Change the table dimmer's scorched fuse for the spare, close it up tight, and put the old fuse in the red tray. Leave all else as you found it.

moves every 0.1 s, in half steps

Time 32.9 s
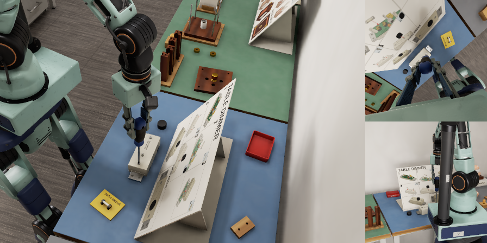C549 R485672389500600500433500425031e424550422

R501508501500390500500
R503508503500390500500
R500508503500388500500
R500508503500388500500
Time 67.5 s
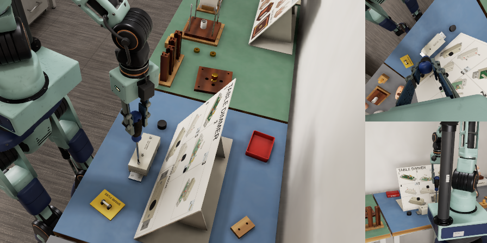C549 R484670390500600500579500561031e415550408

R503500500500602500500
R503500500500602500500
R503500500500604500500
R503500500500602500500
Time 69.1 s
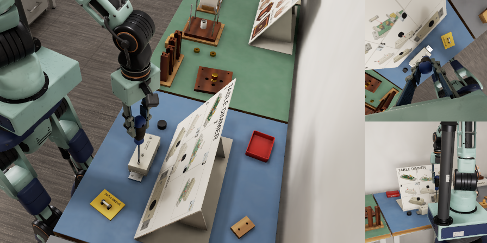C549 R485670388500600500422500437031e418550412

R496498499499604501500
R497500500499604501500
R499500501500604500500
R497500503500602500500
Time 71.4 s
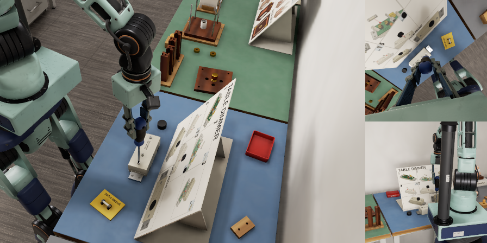C549 R485672388500600500436500423031e419550410

R501506501499400499500
R501506501499398499500
R501506501500398500500
R500506503500398500500
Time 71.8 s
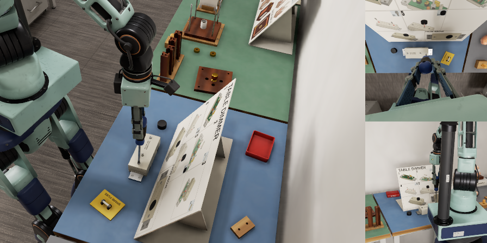C549 R486672388500600500507500400031e419550409

R500506503500398500500
R499506504500398500500
R499506501500398500500e495502487
R497506503501398499500
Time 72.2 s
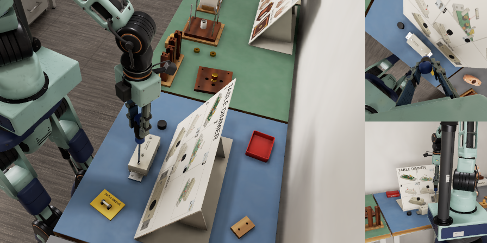C549 R486672389500600500574500433031e418550408

R496506502501398499500
R497506503500398500500
R496506502500398500500
R496506502500398500500
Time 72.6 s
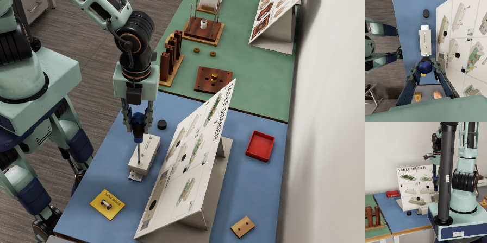C549 R485672390500600500600500503031e417550407

R496506499500398500500
R496506499500404500500
R496506499500440500500
hold
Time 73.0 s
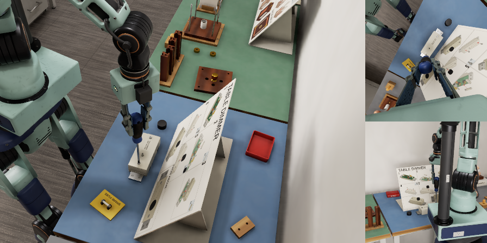C549 R484672390500600500584500554031e416550406

R500506500500496500500
hold
hold
R500492500500506500500
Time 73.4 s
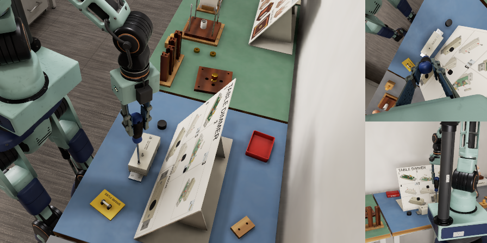C549 R484672390500600500584500554031e416550405

R500476503500516500500
R505468510500538500500
R507472522499562501500
R514484538499582501500
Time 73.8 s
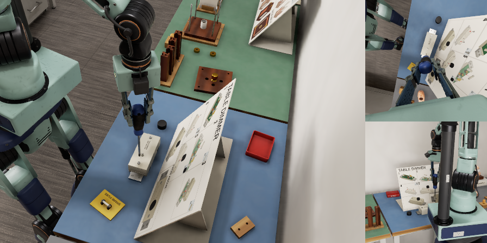C549 R486666393500600500598500521031e414549411

R519494550500594500500
R521498554500596500500
R518500554500598500500
R517500553501598501500
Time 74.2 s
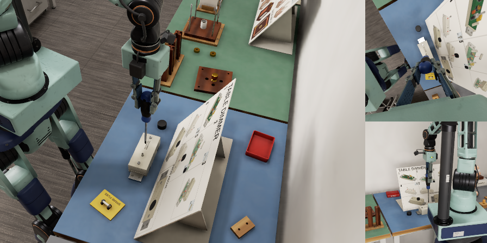C549 R490665405500600499587500450031e416549413

R517500553503596500500
R515502543500580500500
R511506535500562500500
R508520518501536499500e516504485
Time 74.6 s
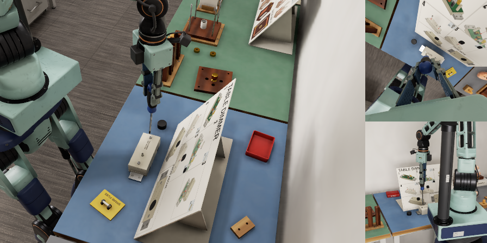C549 R493667414500600500548500413031e419550414

R503530506
R500520500
R499506501500500500500
hold
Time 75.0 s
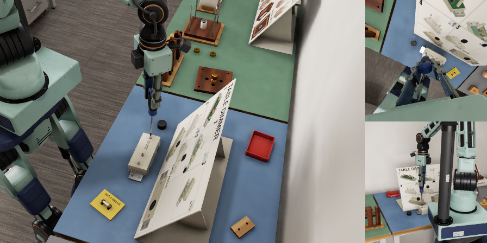C549 R493670414500600500546500411031e421550411

hold
hold
R500504500
R499508499
R499514499
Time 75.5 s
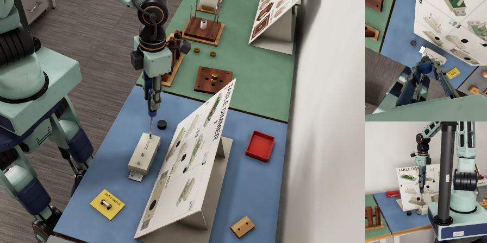C549 R493671414500600500546500411031e421550410

R500516500500494500500
R499512501500458500500
R499508501500418500500
R497508503500400500500
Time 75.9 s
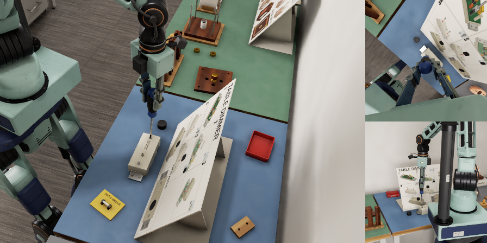C549 R493672414500600500577500437031e422551409

R496508502500396500500
R494508500500396500500
R494506500500396500500e499506475
R494506500500396500500
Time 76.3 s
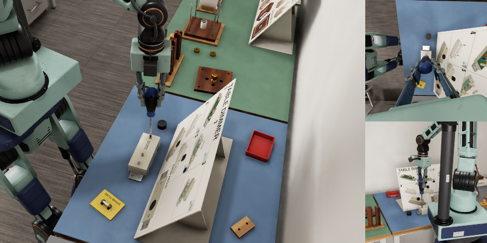C549 R492673415500600500600500509031e422552405

R496506499500396500500
R494506497500396500500
R494506497500394500500
R496506496500394500500
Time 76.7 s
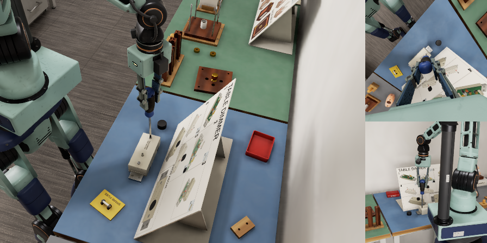C549 R491673414500600500564499577031e421553399

R496506496500398500500e503518446
R497506494500396500500
R497504494500402500500
R498504496500440500500
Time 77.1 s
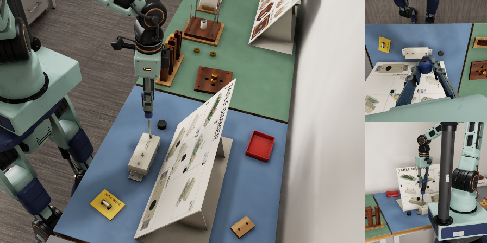C549 R491673414500600501497499600031e421557387

R500504497499478501500
hold
hold
R499496499499516501500
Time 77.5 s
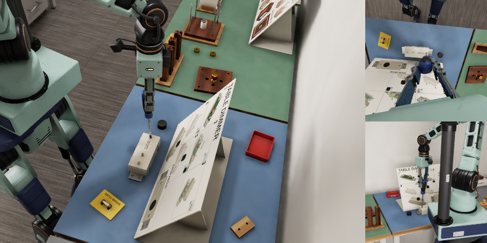C549 R491673414500600501495499600031e421558385

R499488499499538501500
R499488501499570501500
R502494504497596500500
R503500503497608500500
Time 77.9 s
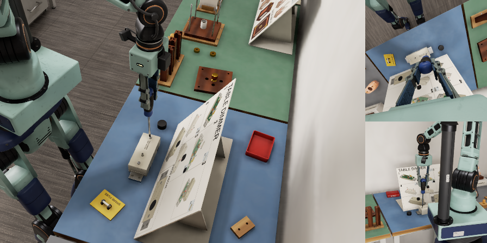C549 R491671414500600500550500586031e420554394

R504500504500610500500
R503500503500610500500
R504500501500608500500
R504500501500610500500
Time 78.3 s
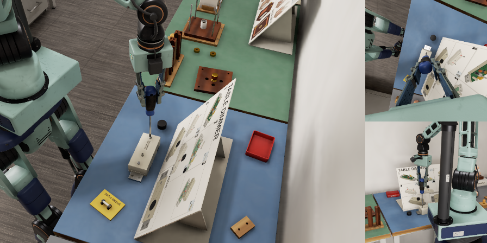C549 R492671414500600500598500521031e421551404

R503498500500610500500
R503498497499610501500
R504500498499610501500
R504500498500612500500
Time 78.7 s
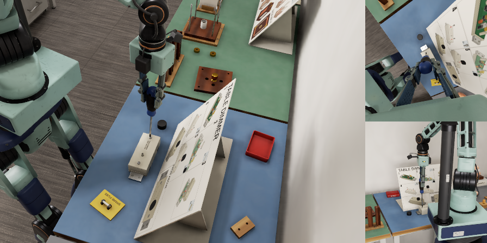C549 R493671414500600500581500441031e421551408

R503500497500610500500
R501500496500610500500
R501500496500608500500
R500500497499610501500
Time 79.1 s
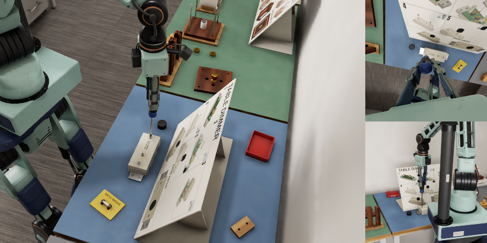C549 R493671413500600500510500401031e422550411

R498500496499610501500
R498500496500610500500
R497500497500610500500
R497500497500610500500
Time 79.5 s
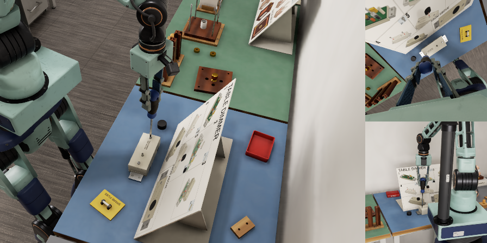C549 R493671413500600500433500426031e422550414

R499500499500610500500
R497498500500610500500e496500502
R494498500499610501500
R496500499499610501500
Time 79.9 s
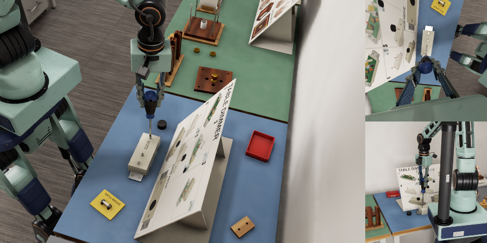C549 R492671413500600500400500500031e421550415

R497500503500610500500
R497500503500610500500
R496500502500610500500
R497500503499610501500
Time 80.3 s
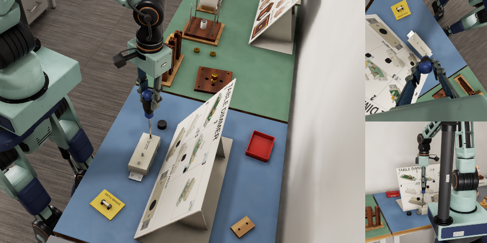C549 R491671413500600500433500575031e421550416

R499500504499602501500
R500500503500570500500
R499500501500534500500
R500498500500516500500
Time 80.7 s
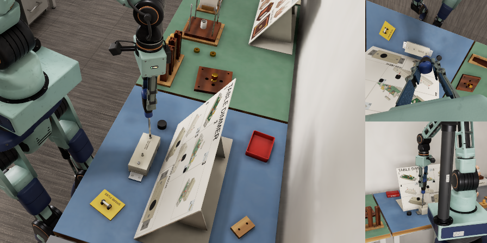C549 R491671414500600500472500596031e421550417

R500500500500512500500
R500500500500512500500
R499500501500512500500
R500498500500512500500
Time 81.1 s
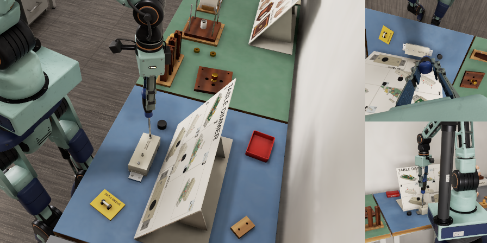C549 R491671414500600500481500598031e421549418

R500500500500514500500
R500500500500514500500
R500500500499512501500
R500500500500512500500e501500511
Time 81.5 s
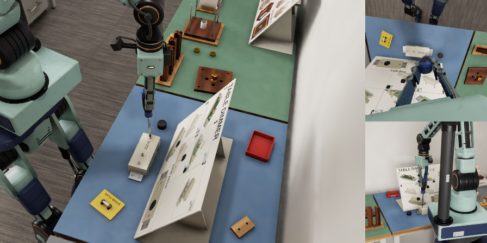C549 R491671414500600500491500600031e421550418

R499502501500512500500e502500521
R499500501499512501500e503500527
R500498500497514500500e503500530
R500500500500514500500e503500530
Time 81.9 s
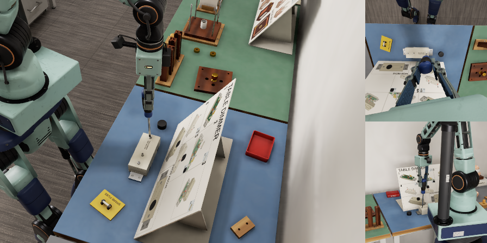C549 R491671414500600500502500600031e421550423

R500500500500512500500e503502530
R501498499499512499500e503502530
hold
R500498500
